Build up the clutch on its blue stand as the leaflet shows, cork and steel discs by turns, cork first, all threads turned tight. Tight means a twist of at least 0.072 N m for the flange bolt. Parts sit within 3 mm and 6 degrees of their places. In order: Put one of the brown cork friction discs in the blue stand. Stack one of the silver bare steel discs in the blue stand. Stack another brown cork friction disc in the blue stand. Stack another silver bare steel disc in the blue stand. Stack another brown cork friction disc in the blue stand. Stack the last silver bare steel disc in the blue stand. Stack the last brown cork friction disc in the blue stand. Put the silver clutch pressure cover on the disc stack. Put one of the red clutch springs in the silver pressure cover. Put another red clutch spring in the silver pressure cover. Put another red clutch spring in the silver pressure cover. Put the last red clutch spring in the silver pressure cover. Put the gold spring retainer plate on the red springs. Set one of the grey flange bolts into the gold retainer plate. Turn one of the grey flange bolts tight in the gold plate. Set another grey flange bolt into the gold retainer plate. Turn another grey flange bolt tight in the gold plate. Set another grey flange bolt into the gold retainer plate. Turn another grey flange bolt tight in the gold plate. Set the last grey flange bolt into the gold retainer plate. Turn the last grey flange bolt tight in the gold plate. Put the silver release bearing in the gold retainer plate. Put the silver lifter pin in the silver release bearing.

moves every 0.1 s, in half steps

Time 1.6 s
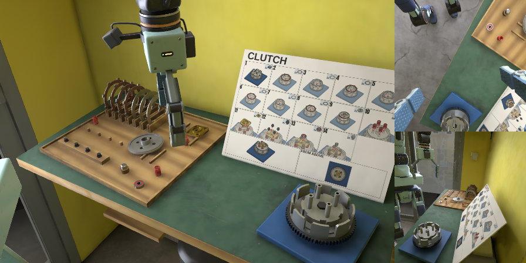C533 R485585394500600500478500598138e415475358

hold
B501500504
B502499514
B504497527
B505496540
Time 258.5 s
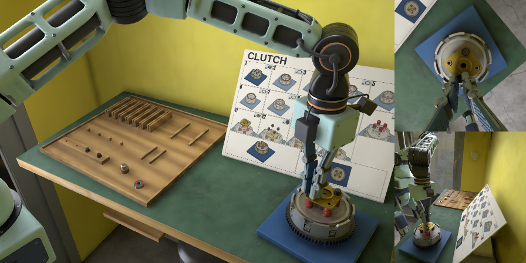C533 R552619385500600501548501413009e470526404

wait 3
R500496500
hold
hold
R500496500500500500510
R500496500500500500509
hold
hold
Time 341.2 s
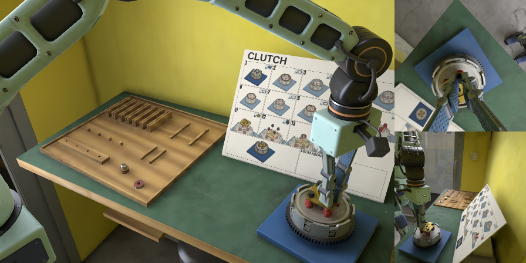C533 R559619379500600501407500462009e480513372

R500500500500606500500
R500498500500608500500
R500498500498608499500
R500498500498608501500e496512534
R500498500500608500500
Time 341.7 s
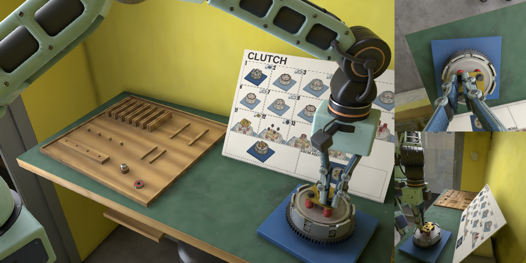C533 R559619379500600500419499559009e479515379

R500498500500608500500
R500498500500608500500
R500498500498608499500
R500498500498608499500e495516530
R500498500500608500500
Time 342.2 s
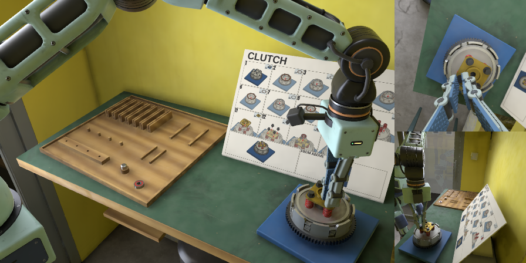C533 R559619379500600500508500600009e478518386

R500498500500606500500
R500498500500606500500
R500498500498606499500
R500498500498606499500e497520526
R500498500500608500500
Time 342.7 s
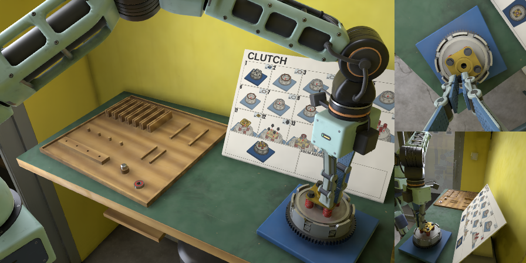C533 R559619378500600500589500546009e477523392

R500498500500608500500
R500498500498606499500
R499498502498606499500
R500498500500606500500e496520520
R500498500500608500500
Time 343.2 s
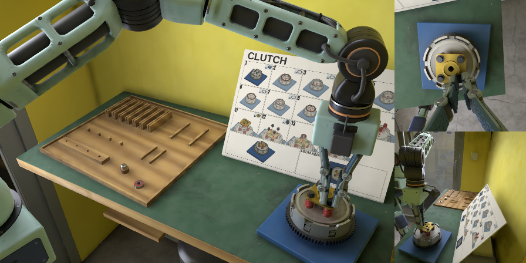C533 R559619378499600501586501449009e477528397

R500498500498600499500
R499498502498562499500
hold
R500498500500502500500
hold
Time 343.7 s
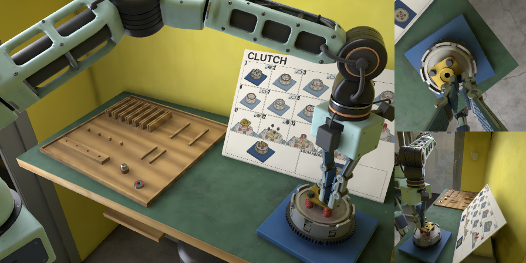C533 R559619378499600500553501415009e477530399

R500498500500500500509
hold
hold
R500500500
R500500500500492500500
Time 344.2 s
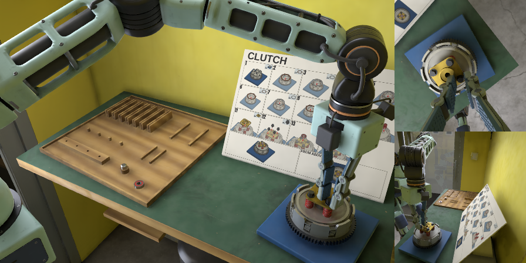C533 R559619379499600500552501415018e477530399

R500500500500456500500
R498500499500416500500e500488492
R498500499500398500500
R500500500500394500500
R501500498500394500500
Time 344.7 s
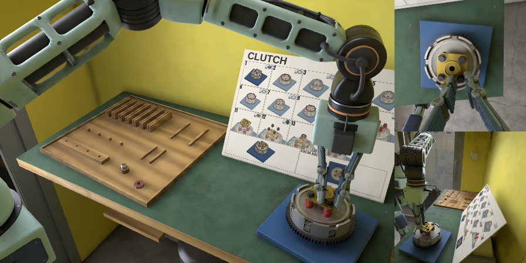C533 R559619379500600500596500472018e476526396

R500500500502396501500e503486484
R500500500502396501500
R500500500500392500500
R500498500500394500500
R500500500500394500500
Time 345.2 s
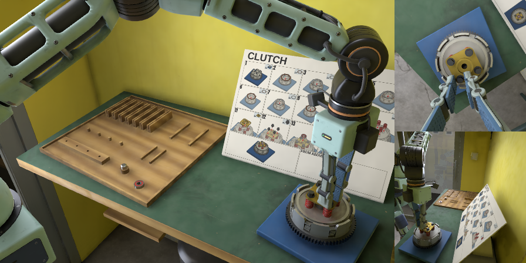C533 R559619379500600500575500566018e477521391

R500500500500394500500
R500500500500396500500e503490484
R500500500500396500500
R500500500500394500500
R501500498500394500500
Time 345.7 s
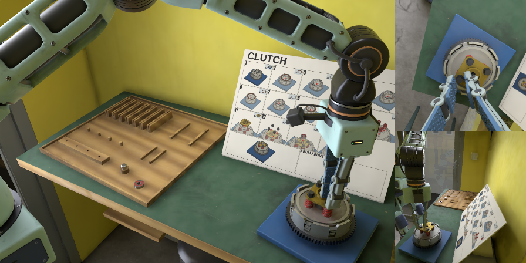C533 R559619379500600500485500599018e478518385

R500500500500394500500
R500500500500394500500
R500500500499396502500e502492480
R500500500500394500500
R499500502500394500500
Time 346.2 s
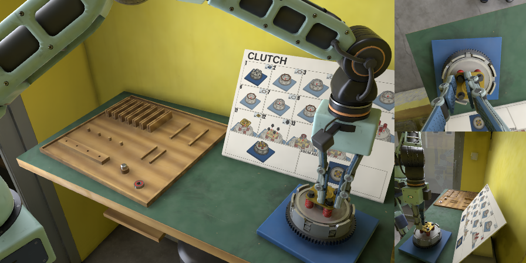C533 R559619379500600500408500540018e479514378

R501500498500394500500
R500500500500396500500
R500500500500396500500e504496478
R500500500500394500500
R500500500500394500500
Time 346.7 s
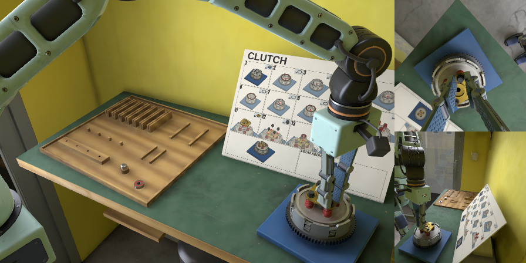C533 R559619379500600500418500443018e480513371

R500500500500402500500
R500500500500440500500
hold
hold
hold
R500500500500500500488
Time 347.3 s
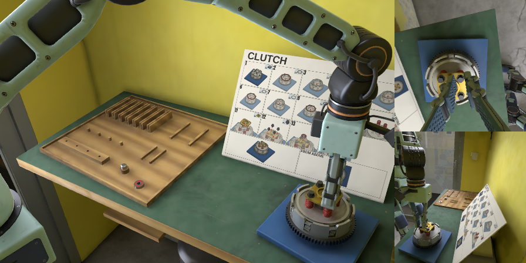C533 R559619379500600500453500412018e480512367

hold
hold
hold
hold
hold
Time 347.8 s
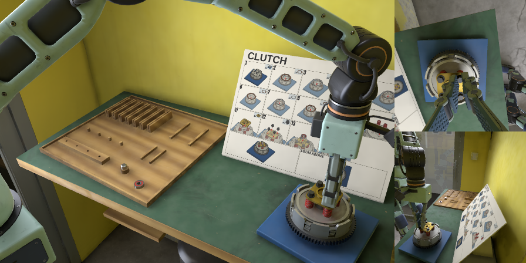C533 R559619379500600500453500412009e480512367

R500500500500524500500
R500500500500568500500
R500500500500598500500
R500500500500606500500e497506532
R500500500500606500500
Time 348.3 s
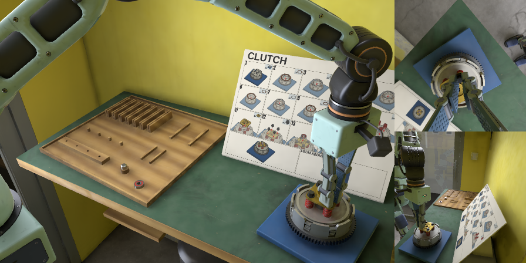C533 R559619379500600500409500458009e480513372

R500500500500606500500
R500500500500606500500
R500500500500606500500
R500500500500606500500
R500500500499606502500e495514532
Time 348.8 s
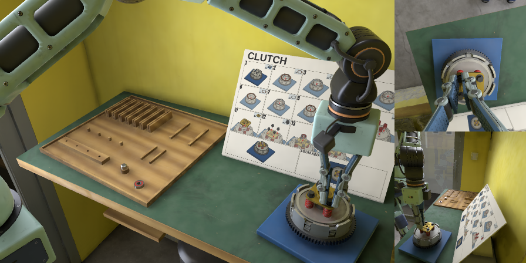C533 R559619379500600501416500555009e478514379

R500500500499608502500
R500500500498606499500
R500500500498606499500
R500500500500606500500
R500500500500606500500
